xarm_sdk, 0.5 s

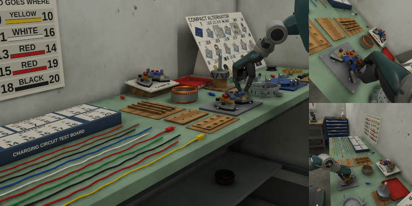R 466 -344 57, -1 0 -100, 95 31 -1, 0, tips 14 36 124, 16 58 125, 7 45 63, -10 43 56, -22 42 51. Base. Camera -179 815 368, 66 -71 -27, -74 -67 -4
arm.set_servo_cartesian([465.6, -344.4, 57.1, -179.4, -0.1, 107.9])
arm.set_gripper_position(3)
arm.move_thumb(13.7, 36.0, 123.8)
arm.move_index(15.8, 57.8, 125.4)
arm.move_middle(6.9, 45.0, 63.2)
arm.move_ring(-10.3, 43.3, 56.0)
arm.move_little(-22.0, 41.5, 51.2)
base.move(0.0, 0.0, 0.0)

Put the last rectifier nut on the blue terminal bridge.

arm.set_servo_cartesian([464.3, -342.9, 57.4, -179.6, 0.4, 64.1])
arm.set_gripper_position(0)
arm.move_thumb(18.8, 45.7, 120.8)
arm.move_index(17.1, 47.4, 122.4)
arm.move_middle(6.9, 44.9, 63.2)
arm.move_ring(-10.4, 43.5, 55.6)
arm.move_little(-21.3, 40.7, 52.2)
base.move(0.1, 0.1, 0.0)
